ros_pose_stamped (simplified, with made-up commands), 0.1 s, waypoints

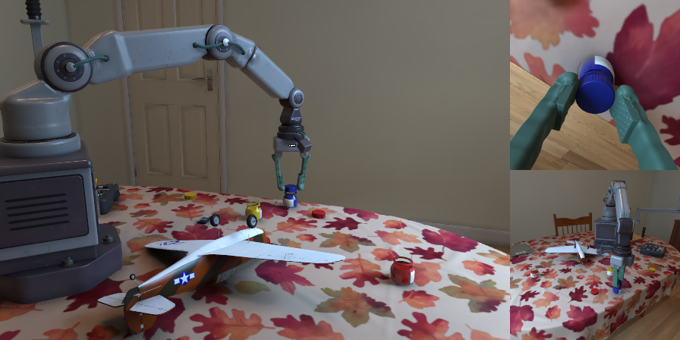R 546 112 820, 1 -1 -100, -93 38 -1, 30. Camera 42 -768 1115, 40 88 -25, 91 -42 0
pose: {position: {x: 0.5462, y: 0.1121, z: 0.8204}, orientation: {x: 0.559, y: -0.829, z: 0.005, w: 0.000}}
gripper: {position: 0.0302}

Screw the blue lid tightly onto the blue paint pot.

pose: {position: {x: 0.5465, y: 0.1124, z: 0.8133}, orientation: {x: 0.243, y: -0.970, z: 0.005, w: 0.000}}
gripper: {position: 0.0000}
